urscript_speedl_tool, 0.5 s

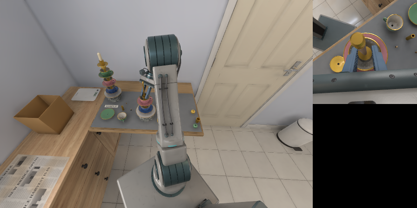R -78 509 538, -33 83 -45, -82 -1 57, 26. Base. Head -31 48. Camera 1553, 0 74 67, 100 0 0

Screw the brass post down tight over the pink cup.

speedl(in_tool([0.001, -0.001, 0.001, -0.40, -0.01, 0.60]), a=5)
rq_move(227)
set_base([0.000, 0.000, 0.000])
set_head([0.00, 0.00])
